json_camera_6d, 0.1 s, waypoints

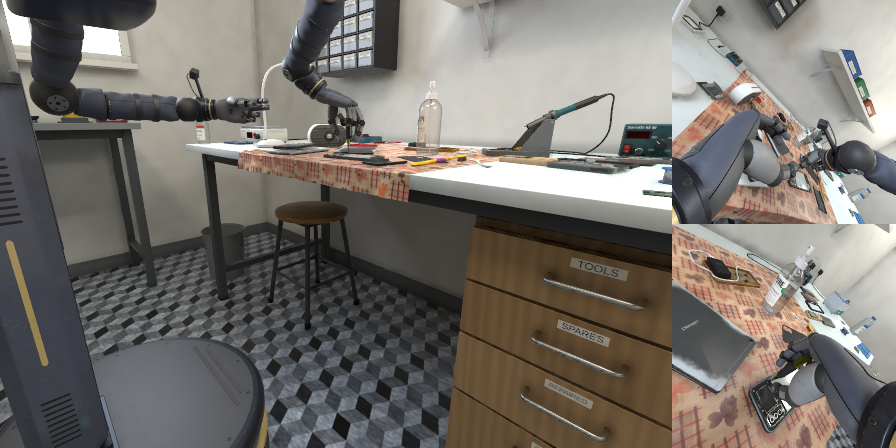R 32 -244 944, 17 94 31, 98 -13 -14, 23, tips 15 28 124, 24 66 125, 6 65 125, -10 40 66, -22 39 60. L -229 -357 1012, 85 15 -50, -53 25 -81, 35, tips 15 -22 124, 24 -72 125, 6 -72 125, -10 -40 66, -22 -39 59. Base. Camera 856, 0 -96 -29
{"right": {"position": [0.032, -0.244, 0.944], "rotation": [0.091, -0.324, 0.942, 0.982, -0.129, -0.139], "gripper": 0.023, "thumb": [0.015, 0.028, 0.124], "index": [0.024, 0.066, 0.125], "middle": [0.006, 0.065, 0.125], "ring": [-0.010, 0.040, 0.066], "little": [-0.022, 0.039, 0.060]}, "left": {"position": [-0.229, -0.357, 1.012], "rotation": [-0.004, -0.956, -0.292, -0.525, 0.250, -0.813], "gripper": 0.035, "thumb": [0.015, -0.022, 0.124], "index": [0.024, -0.072, 0.125], "middle": [0.006, -0.072, 0.125], "ring": [-0.010, -0.040, 0.066], "little": [-0.022, -0.039, 0.059]}, "base": [0.000, 0.000, 0.000]}

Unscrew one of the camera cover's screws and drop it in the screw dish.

{"right": {"position": [0.032, -0.236, 0.945], "rotation": [0.090, -0.317, 0.944, 0.983, -0.123, -0.135], "gripper": 0.017, "thumb": [0.015, 0.033, 0.124], "index": [0.023, 0.062, 0.125], "middle": [0.006, 0.060, 0.125], "ring": [-0.010, 0.040, 0.066], "little": [-0.021, 0.039, 0.060]}, "left": {"position": [-0.228, -0.356, 1.013], "rotation": [-0.001, -0.955, -0.296, -0.526, 0.252, -0.812], "gripper": 0.035, "thumb": [0.016, -0.023, 0.124], "index": [0.024, -0.071, 0.125], "middle": [0.006, -0.072, 0.125], "ring": [-0.010, -0.040, 0.066], "little": [-0.021, -0.039, 0.059]}, "base": [-0.001, 0.000, -0.001]}
